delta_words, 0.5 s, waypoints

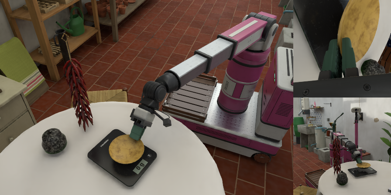R -35 702 562, -39 65 -65, -33 -76 -56, 6. Camera 1533, 1 67 74, 100 -1 0

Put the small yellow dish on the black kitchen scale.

R left 30 down 30 away 14 tipnear 1 cw 2 close 5
